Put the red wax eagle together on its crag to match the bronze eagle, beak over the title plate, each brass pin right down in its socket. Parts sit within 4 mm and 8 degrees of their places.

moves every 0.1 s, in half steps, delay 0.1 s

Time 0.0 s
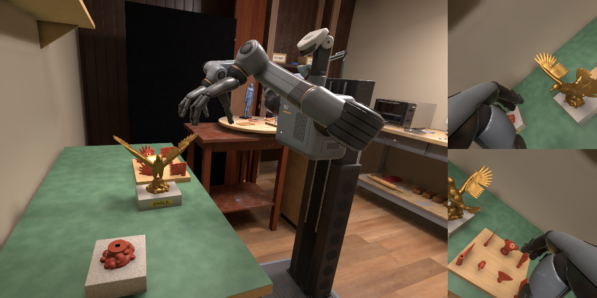C517 R470549546500600500406500467096t517487622i529606624m506607625r482607621e554489618 L495535444499600501595500533096t517513622i529394623m506393625r482393621e575523388

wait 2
Lr501511501
Lr504542495
Lr505563468
Lr504551450
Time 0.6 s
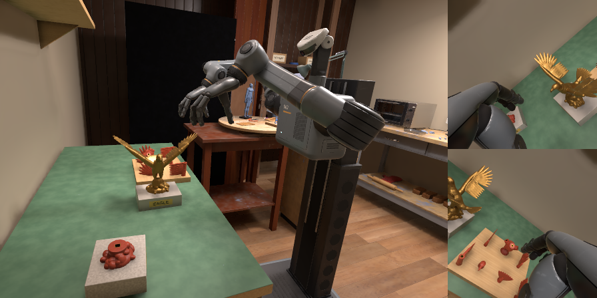C517 R470549546500600500406500467096t517487622i529606624m506607625r482607621e554489618 L495535444499600500595500532096t517513622i529394623m506393625r485423620e575523388

Lr501523457
hold
Lr500501493
Lr500499495
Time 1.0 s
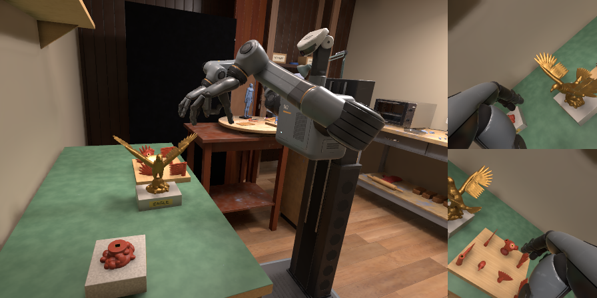C517 R470549546500600500406500467096t517487622i529606624m506607625r482607621e554489618 L495535444499600500595500532096t517513622i529394623m506393625r487461571e575523388

hold
Rr501490501 Lr500499498
Rr504458495
Rr505437468
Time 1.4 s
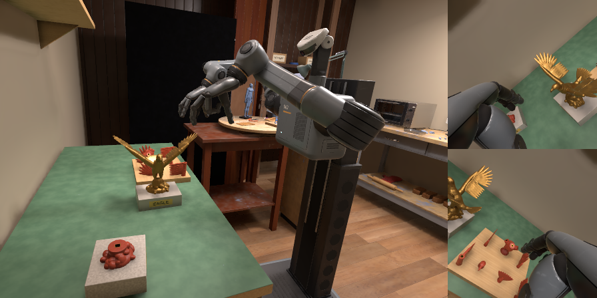C517 R470549546500600500406500467096t517487622i529606624m506607625r483600622e554489618 L495535444499600500595500532096t517513622i529394623m506393625r487460567e575523388

Rr503449449
Rr501478455
Rr500497477
Rr500500492
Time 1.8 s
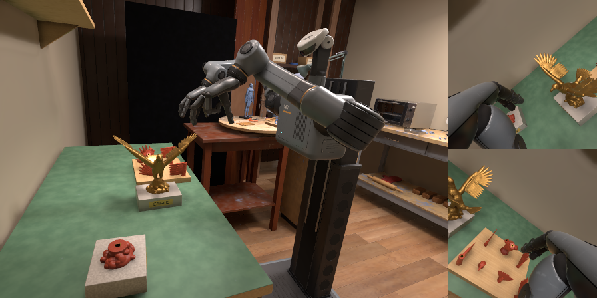C517 R470549546500600500406500467096t517487622i529606624m506607625r487540571e554489618 L495535444499600500595500532096t517513622i529394623m506393625r487460567e575523388

Rr500500497
R501500498
R504500495497502498500
R507500490490506493500
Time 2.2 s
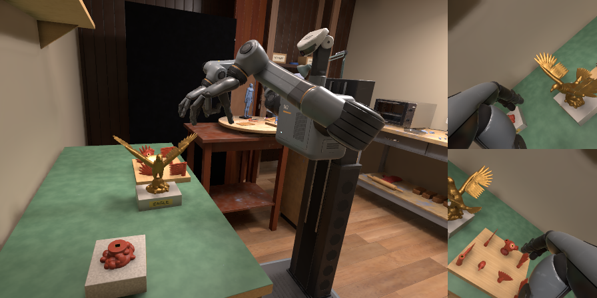C517 R470549546501600500406500467096t517487622i529606624m506607625r487540567e554489618 L495535444499600500595500532096t517513622i529394623m506393625r487460567e575523388

R509500484483512489500
R514500478476516485500
R520498470471518478500
R522494464467524475500
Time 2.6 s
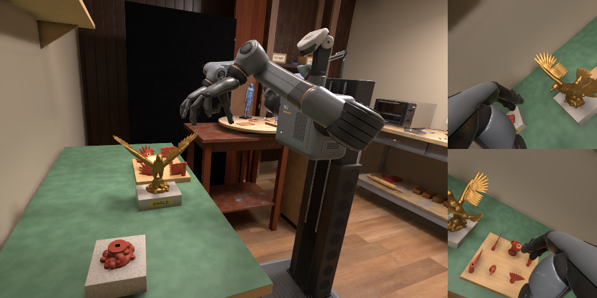C517 R473549541510598485403506476096t517487622i529606624m506607625r487540567e553490619 L495535444499600500595500532096t517513622i529394623m506393625r487460567e575523388

R520490460461530468500
R521486456456532462500
R521480456453536457500
R518472453449542451500
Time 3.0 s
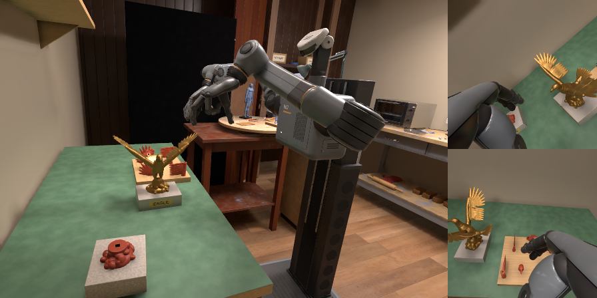C517 R479546531527584452404527494096t517487622i529606623m506607625r487540567e552492620 L495535444499600501595500532096t517513622i529394623m506393625r487460567e575523388

R512466454447546444500
R507460458446548436500
R499454462445550430500
R490450470445552423500
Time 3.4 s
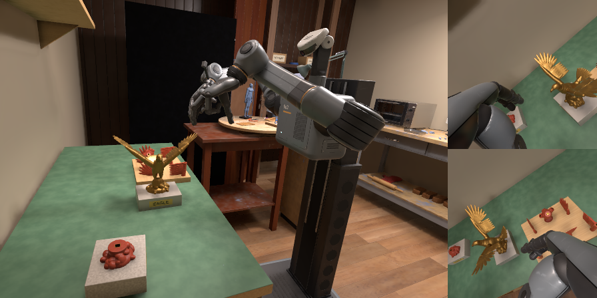C517 R481536520531542415427568506096t517487622i529606623m506607625r487540567e550495621 L495535444499600501595500532096t517513622i529394623m506393625r487460567e575523388

R480448477444552415500
R470450487443552409500
R461456495444552402500
R454464505444548395500
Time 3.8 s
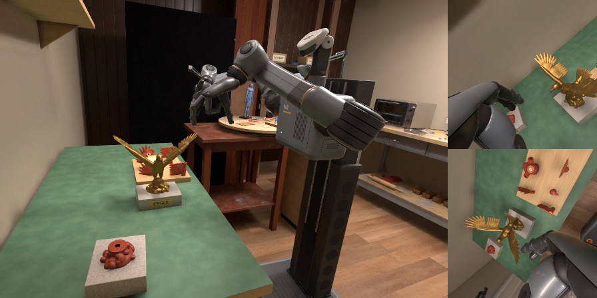C517 R475523515502489401486598488096t517487622i529606623m506607625r487540567e548497622 L495535444499600500595500532096t517513622i529394623m506393625r487460567e575523388

R446474514443546389500
R439484524445544388500
R424490538447546394500
R392492566458562420500
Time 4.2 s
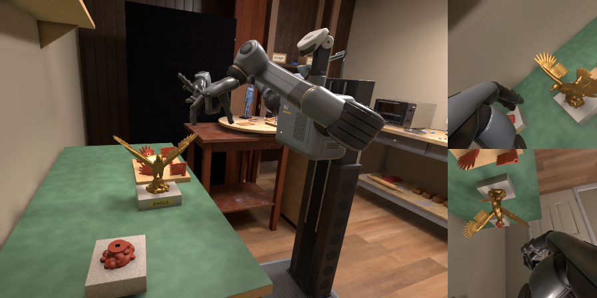C517 R460517520449471419550567445096t517487622i529606623m506607625r487540567e546500623 L495535444499600500595500532096t517513622i529394623m506393625r487460567e575523388

R369494604476580449500
R374500633494588465500
R396508650503586467500e530468493
R425518659505582464500e530468490
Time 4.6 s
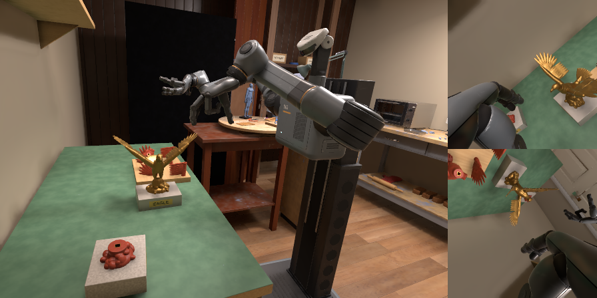C517 R432518545406490467527539412096t517487622i529606623m506607625r487540567e549498623 L495535444499600500595500532096t517513622i529394623m506393625r487460567e575523388

R455528659506578462500e528472489
R483534655506574459500e529476492
R511538641504568455500e526478492
R535540629496564452500e524480491
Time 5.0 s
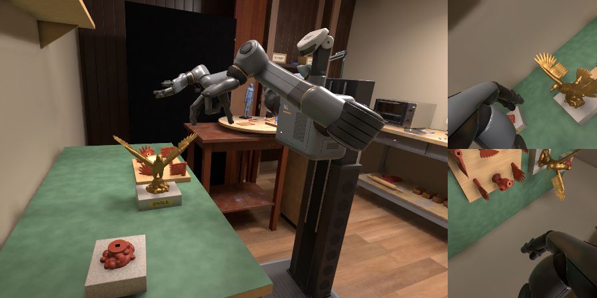C517 R424527581405521523487539409096t517487622i529606623m506607625r487540567e555492620 L495535444499600500595500532096t517513622i529394623m506393625r487460567e575523388

R550546613476568449500
R554550584449570451500
R548544552435570460500
R540536530434564468500
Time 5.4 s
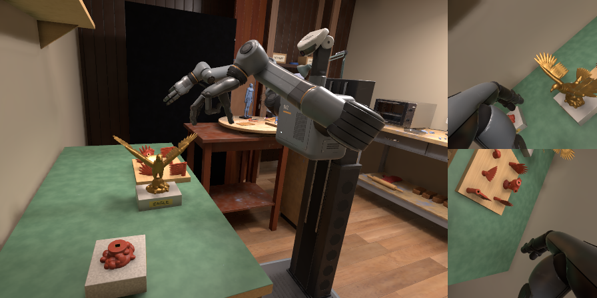C517 R435539603440562551455526415096t517487622i529606623m506607625r487540567e559488619 L495535444499600501595500532096t517513622i529394623m506393625r487460567e575523388

R534530515438558473500
R530524507444554475500
R529520502448550476500
R524514498456544479500
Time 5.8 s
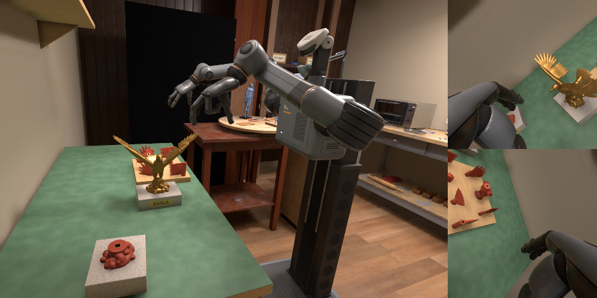C517 R444546606476591533424503436096t517487622i529606623m506607625r487540567e560489619 L495535444499600501595500532096t517513622i529394623m506393625r487460567e575523388

R520510497462536481500
R516506495466530485500e502508507
R513504492472526487500
R511504496480520490500
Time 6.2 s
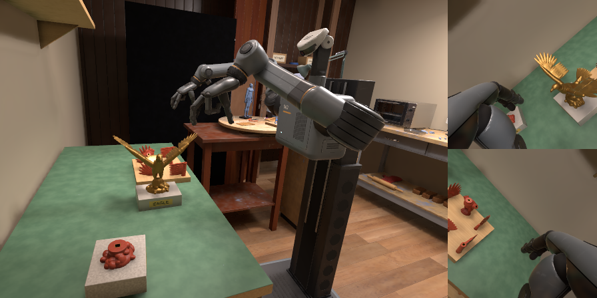C517 R449549604495599509409499458096t517487622i529606623m506607625r487540567e561489620 L495535444499600501595500532096t517513622i529394623m506393625r487460567e575523388

R507502498486512492500
R504500498492508497500
hold
R500500500500500500500
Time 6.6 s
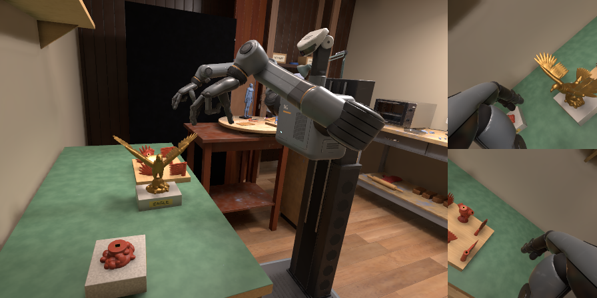C517 R450549603500600500406500467096t517487622i529606623m506607625r487540567e561489620 L495535444499600500595500532096t517513622i529394623m506393625r487460567e575523388

hold
R500500500
hold
R500494500 L500494500
R500484500e499486502 L500484500e500484500
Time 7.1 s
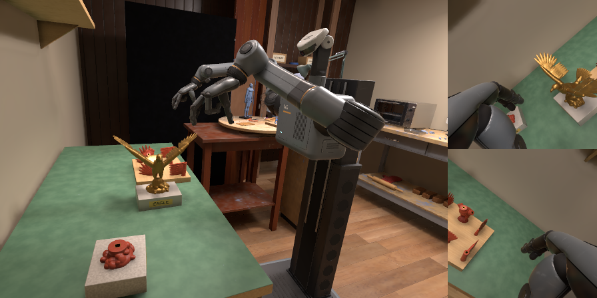C517 R450549603500600500406500467096t517487622i529606623m506607625r487540567e561489620 L495535444499600500595500532096t517513622i529394623m506393625r487460567e575523388

R500472500e499470502 L500472500e501470498
R501462498e500460500 L503462500e501460498
R503454500e500458500 L503454500e500458500
R500444500e500456500 L500444500e496452502
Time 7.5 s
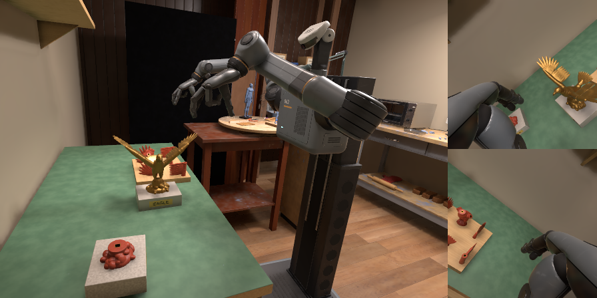C517 R450542603500600500406500467096t517487622i529606623m506607625r487540567e561484620 L495527444499600500595500532096t517513622i529394623m506393625r487460567e575517388

R500450500e500456500 L500450500e497454500
R500456500e500456500 L500456500e500456500
R500458500e500458500 L500458500e500458500
R500458500e500458500 L500458500e500458500
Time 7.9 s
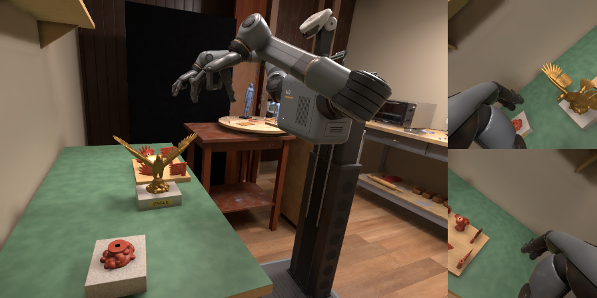C517 R450531603500600500406500467096t517487622i529606623m506607625r487540567e561474620 L495516444499600500595500532096t517513622i529394623m506393625r487460567e575507388

R501458498e500458500 L500458500e500458500
R500458500e500458500 L500460500e500458500
R500460500e500458500 L500460500e500458500
R500458500e500458500 L500458500e500458500
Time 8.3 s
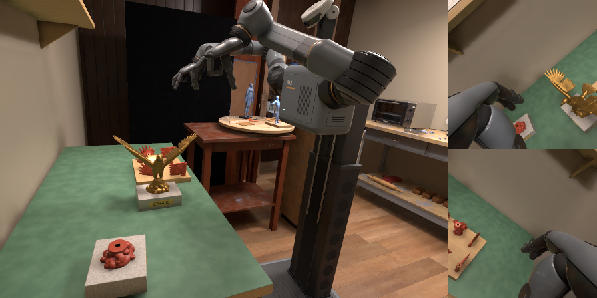C517 R450522603500600500406500467096t517487622i529606623m506607625r487540567e561465620 L495507444499600500595500532096t517513622i529394623m506393625r487460567e575497388

R500456500e500458500 L500456500e500458500
R502458501e500458500 L500458500e500458500
R502458501e500458500 L500458500e500458500
R501458498e500458500 L500460500e500460500
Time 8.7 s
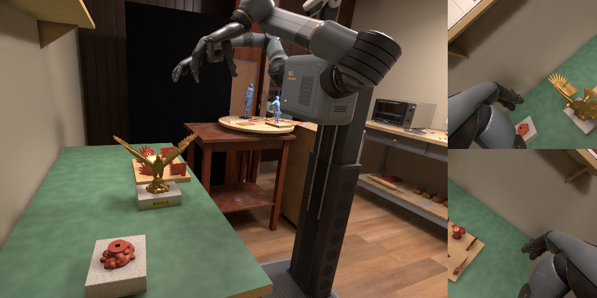C517 R450512603500600500406500467096t517487622i529606623m506607625r487540567e561456620 L495498444499600500595500532096t517513622i529394623m506393625r487460567e575488388

R500464500e498458499 L503466500e503462500
R500476500e497462500 L503476500e504468498
R500488500e497480500 L500488500e503482500
hold
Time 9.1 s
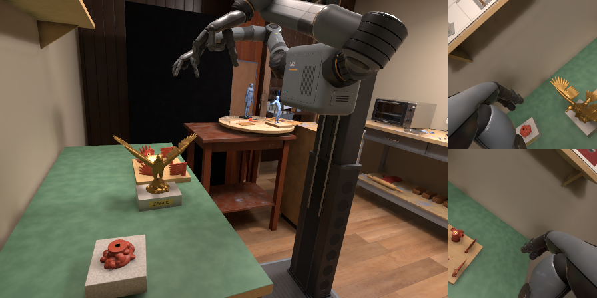C517 R450506603500600500406500467096t517487622i529606623m506607625r487540567e561447620 L495491444499600501595500532096t517513622i529394623m506393625r487460567e575480388

hold
hold
hold
hold
B500500494
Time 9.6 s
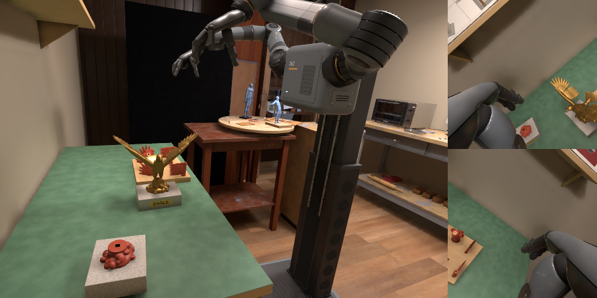C517 R450506603500600500406500467096t517487622i529606623m506607625r487540567e561446620 L495491444499600500595500532096t517513622i529394623m506393625r487460567e575479388

B500500480
R502500501 L499498502 B500500461
B500500446
R501502508 L500498507 B500500441
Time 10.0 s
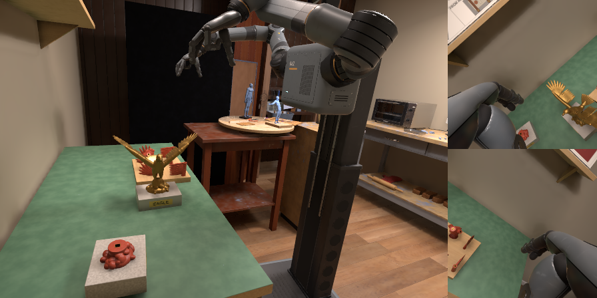C517 R456505611500600501404500472096t517487622i529606623m506607625r487540567e567446622 L491491449499600501596500527096t517513622i529394623m506393625r487460567e568479390

R502500507 B500500445
B500500456
B500500472
R499496492 B502500492
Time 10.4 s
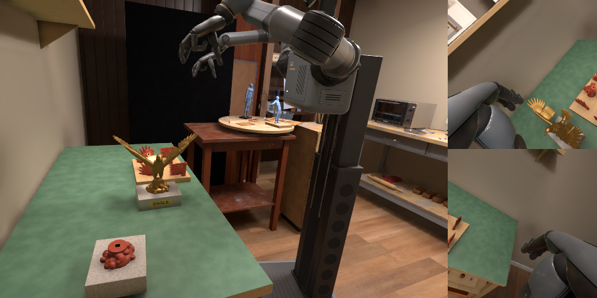C517 R474506636500600500401500488096t517487622i529606623m506607625r487540567e586446627 L482491471500600500599500511096t517513622i529394623m506393625r487460567e548479398

R496498492 L500500493 B511500508
B526501519
B540501526
R481506495500500497500 L481508495 B549501529
